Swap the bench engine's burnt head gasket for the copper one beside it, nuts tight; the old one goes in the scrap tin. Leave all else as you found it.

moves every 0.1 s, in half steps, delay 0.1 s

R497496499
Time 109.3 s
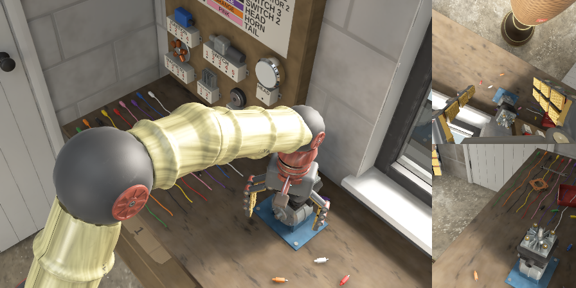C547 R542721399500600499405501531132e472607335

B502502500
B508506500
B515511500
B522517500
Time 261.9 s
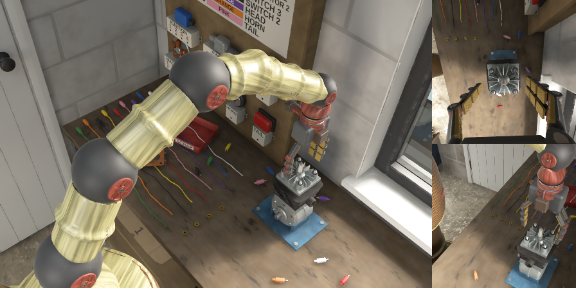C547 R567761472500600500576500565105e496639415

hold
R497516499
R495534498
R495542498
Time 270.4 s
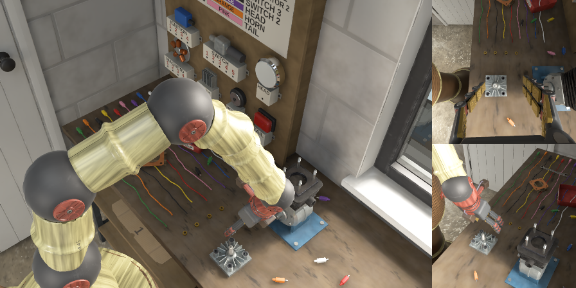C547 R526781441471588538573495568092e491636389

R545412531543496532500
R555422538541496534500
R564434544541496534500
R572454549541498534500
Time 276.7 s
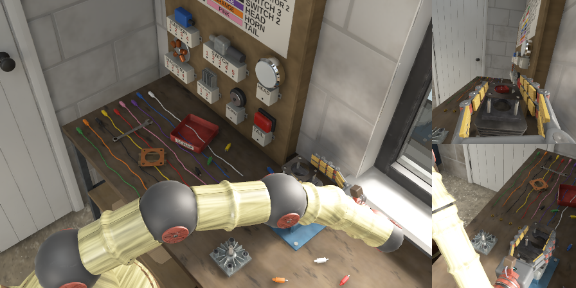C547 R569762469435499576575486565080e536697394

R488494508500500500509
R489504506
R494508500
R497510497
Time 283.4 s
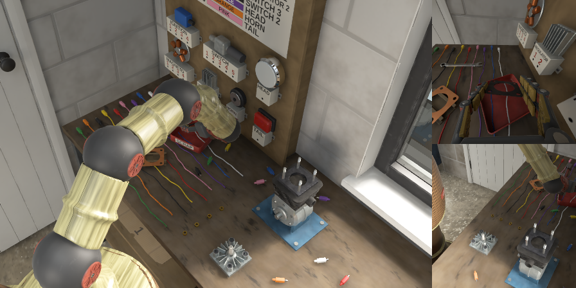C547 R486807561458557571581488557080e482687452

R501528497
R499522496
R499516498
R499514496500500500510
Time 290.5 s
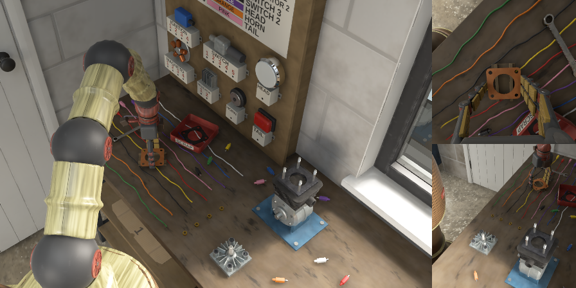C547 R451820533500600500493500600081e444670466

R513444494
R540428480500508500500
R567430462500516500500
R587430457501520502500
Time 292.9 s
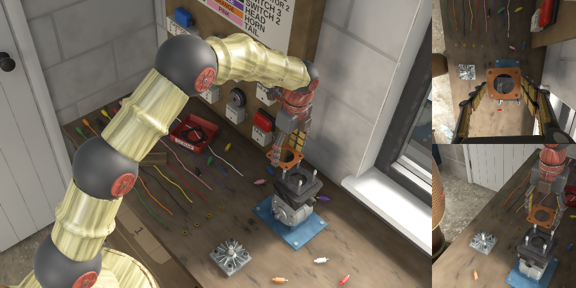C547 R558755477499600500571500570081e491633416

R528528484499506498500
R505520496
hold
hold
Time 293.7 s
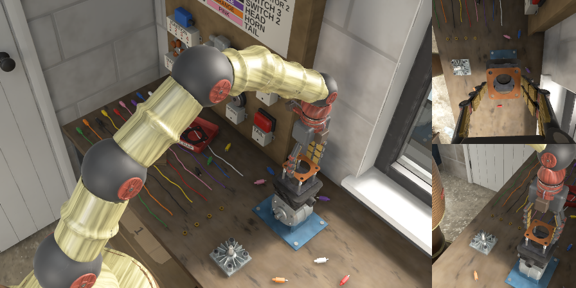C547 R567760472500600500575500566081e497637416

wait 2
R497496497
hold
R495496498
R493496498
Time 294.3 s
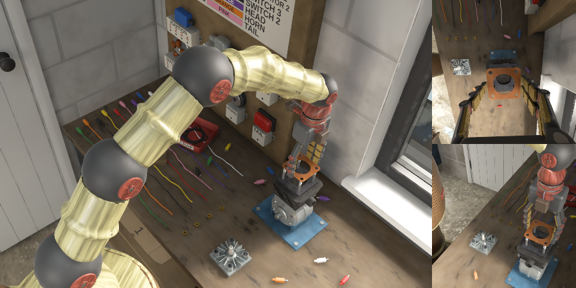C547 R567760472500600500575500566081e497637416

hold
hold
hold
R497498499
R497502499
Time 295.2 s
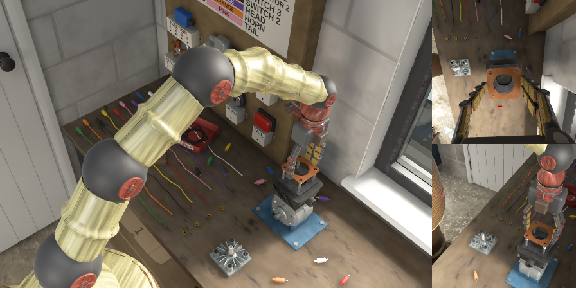C547 R567762472499600500575501566081e497637416

R497506499
R497506499
R497506499
R497506499
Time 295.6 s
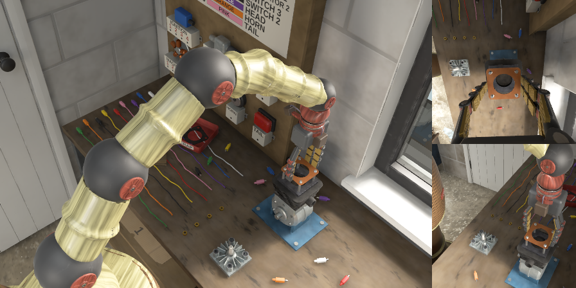C547 R567765472499600500575501566081e498638417

R497506499
R497506497
R497506497
R497506499
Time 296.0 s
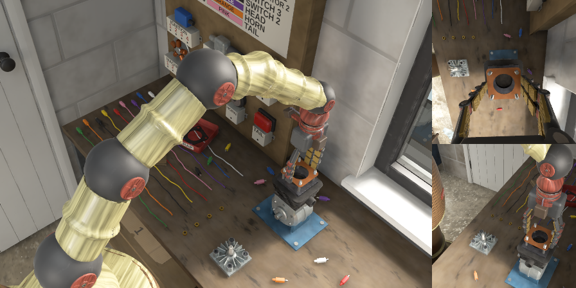C547 R567767472499600500575501566081e499640417

R497508499
R497508499
R495506498
R495506498
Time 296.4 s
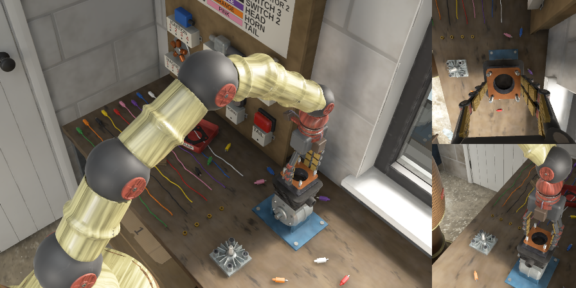C547 R567769472499600500575501566081e499641418

R497506497
R497506499
R497506499
R497508499
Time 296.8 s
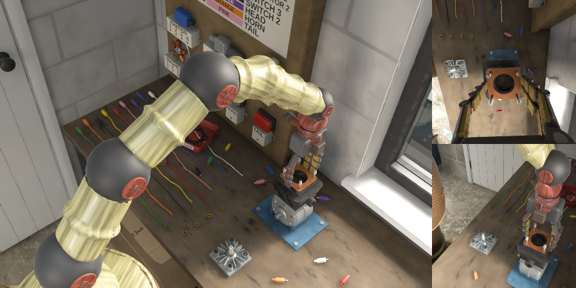C547 R567772472499600500575501566081e500642418

R497506499
R497506499
R497504497
R497496499
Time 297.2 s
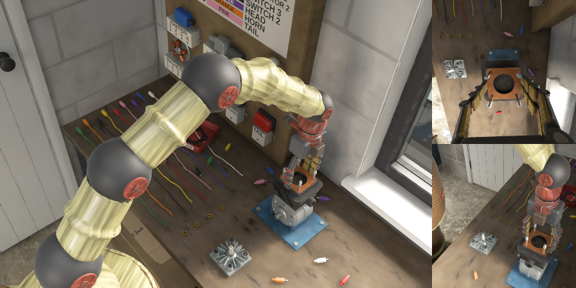C547 R567774472499600500575500566081e501643419

hold
hold
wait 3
R497496497500500500511
hold
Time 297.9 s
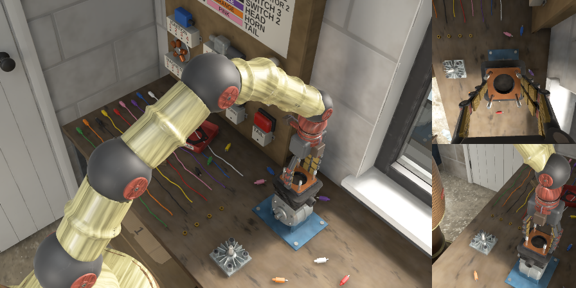C547 R567774473500600500575500566081e501643419

hold
R497494497
hold
hold
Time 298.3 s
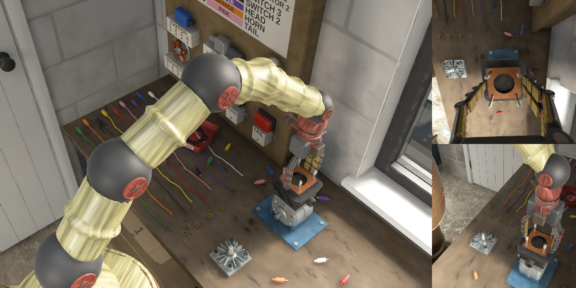C547 R567774472499600500575501566093e501643419

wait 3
R497492499
R496470499
R492446496500502500512
R474442479
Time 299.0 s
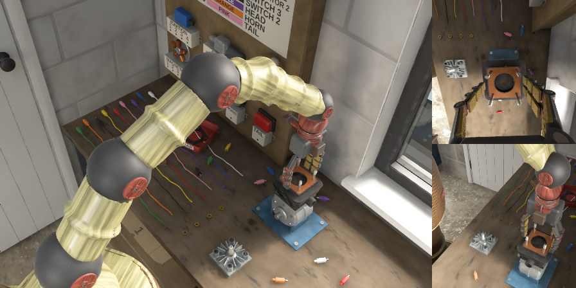C547 R567771472499600500575501566093e500642418

R448456459500500500500
R424470439
R412480429
R406496424
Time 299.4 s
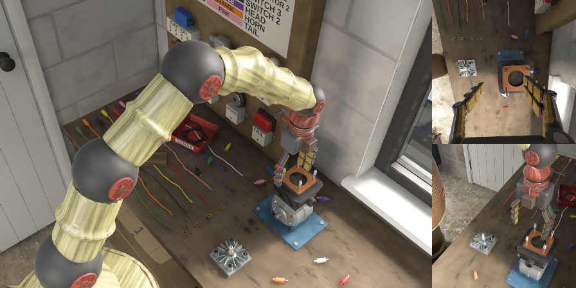C547 R557762465500600500576500565098e491630411

R407514426
R413540431498500501500
R421558436
R432578445
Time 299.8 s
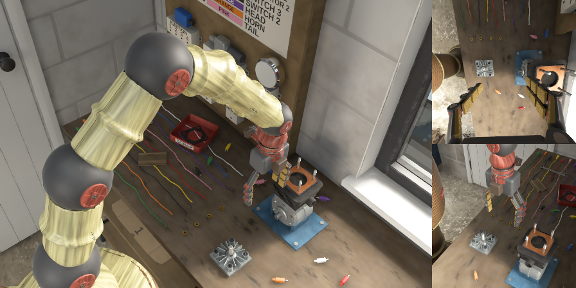C547 R534768448500600500576499565105e479621402

R445592456
R453602461
R461604467
R467598471
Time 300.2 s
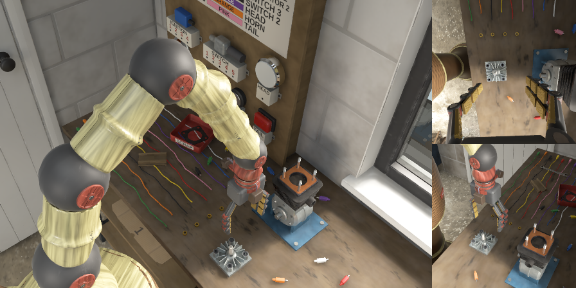C547 R524786440500600500576500565105e483627406

R471588478
R482568485
R491546492
R497522497
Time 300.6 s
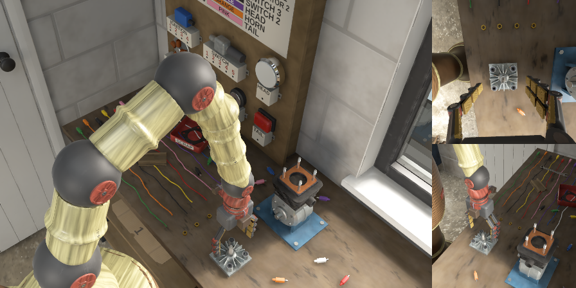C547 R518806435499600500576501566104e491638412

hold
hold
hold
hold
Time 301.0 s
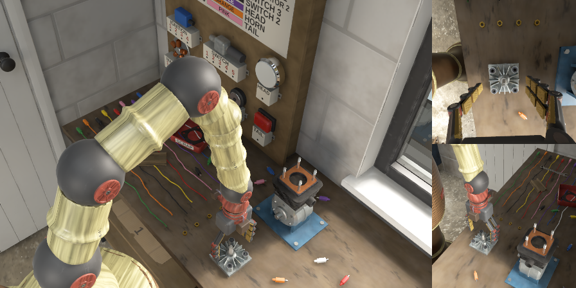C547 R518809435499600500576500565105e492641413

hold
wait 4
R498496501
hold
hold
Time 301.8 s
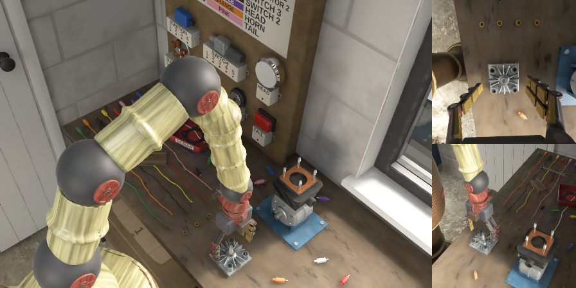C547 R518809435499600500576500565105e492641413

hold
R497520499499498498500
R497542499
R497548497
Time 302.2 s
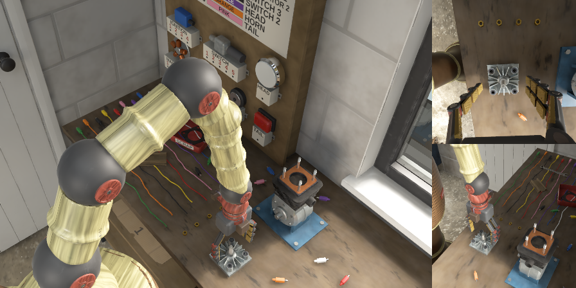C547 R518812435500600500575500566105e493642414

R497542499
R497538497
R497532497
R497516499
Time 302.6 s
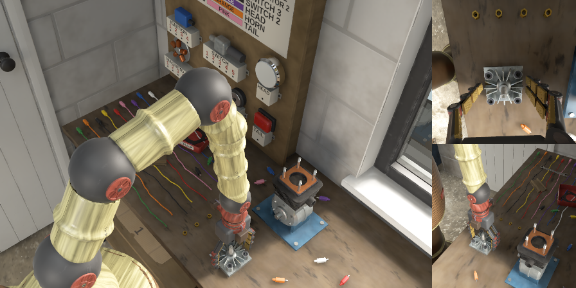C547 R518822435500600499575500566105e497651418

hold
R497496499
R499496498502500499478
hold
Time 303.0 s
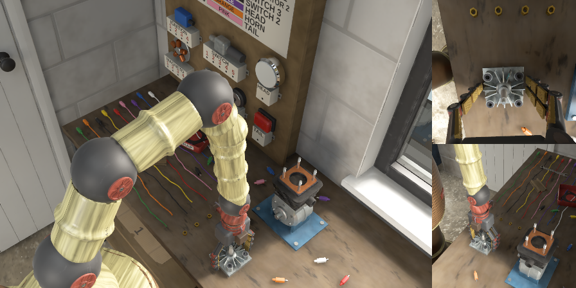C547 R518823435500600500575500566105e498653419

hold
hold
hold
hold
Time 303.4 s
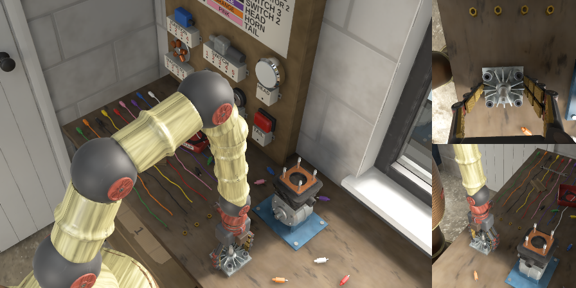C547 R518823435500600500575500566093e498653419

hold
hold
hold
R497498499
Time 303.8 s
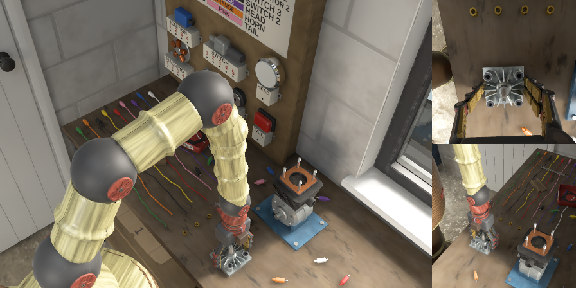C547 R518823435500600500575500566092e498653419

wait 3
R498470501
R501438504
R515408514
R526392521
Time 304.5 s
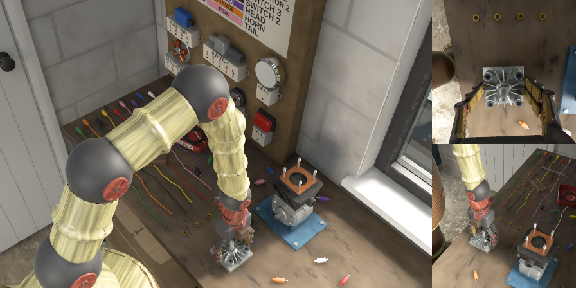C547 R519816436500600500575500566092e496648417

R536382530
R539380533
R541378534
R542378536
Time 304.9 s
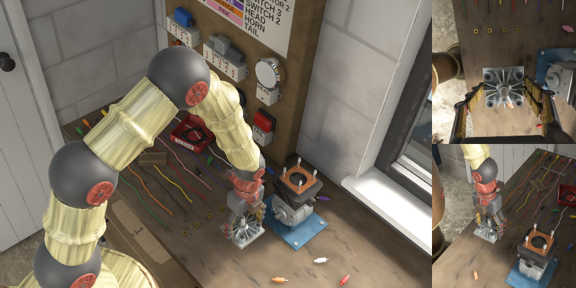C547 R527791442500600500575500566092e487633410

R543378538
R545382538
R556392546
R566406556
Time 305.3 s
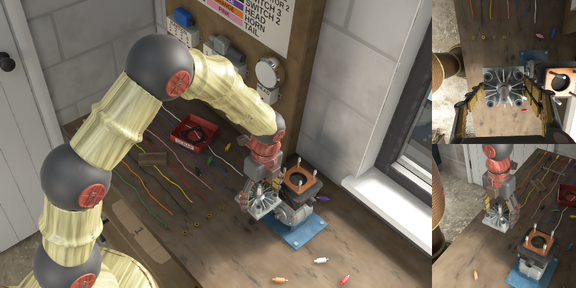C547 R537767450500600500575500566092e480623404

R578430566
R586452572
R589478573
R582498567
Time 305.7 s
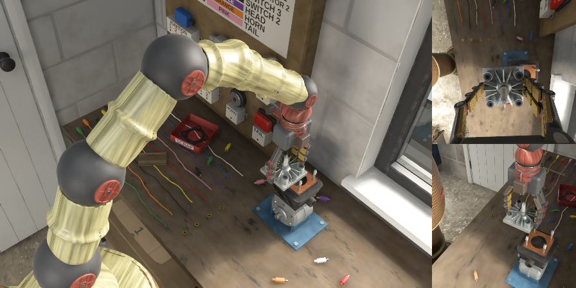C547 R556754464500600499575501566092e486626408

R553518543
R524528519
R503518503
hold
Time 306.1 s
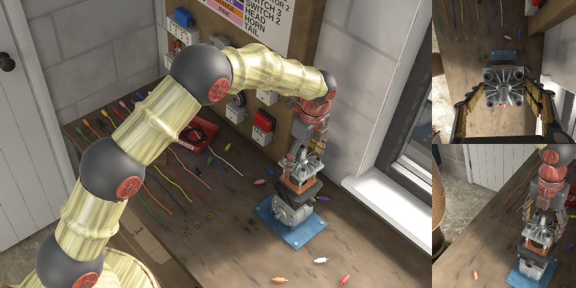C547 R567760473500600499575500566092e495636415

hold
hold
hold
hold
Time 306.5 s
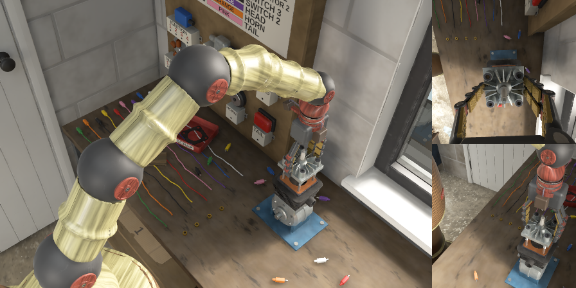C547 R566760473501600500575500566092e496636415

hold
hold
hold
hold
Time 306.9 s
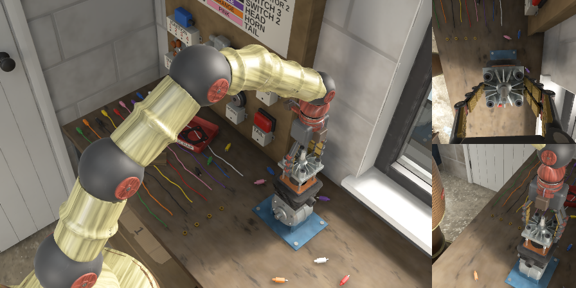C547 R566760473501600500575500566092e496636415

R497496499
R499500496
R499504496
R497506497
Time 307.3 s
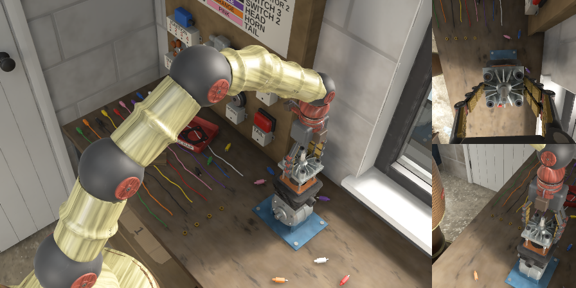C547 R567761472501600500575500566092e496636416

R497504499
R496504499
R496504499
R497504497
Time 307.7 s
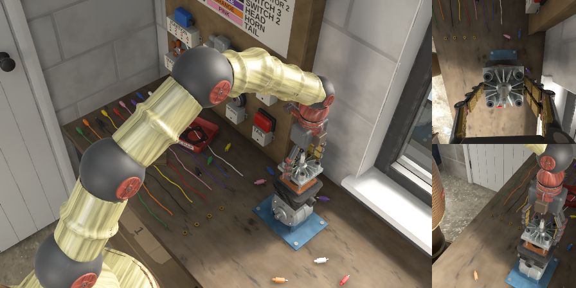C547 R567763473501600500575500566092e497638416

R497504497
R497504499
R497506499
R497504499
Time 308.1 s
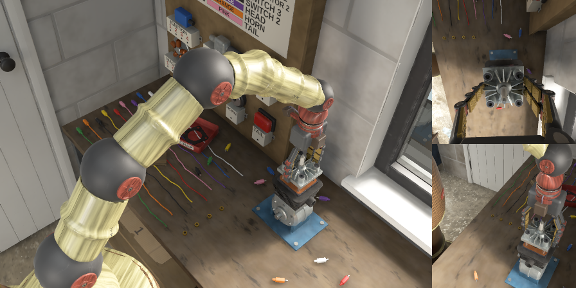C547 R567765472501600500575500566092e497639417

R497504497
R497504497
R497506497
R497506499
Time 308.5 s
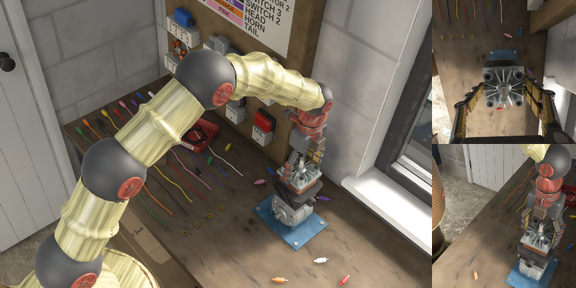C547 R567768472501600500575500566092e498640417

R497504499
R497504499
R497504499
R497504499
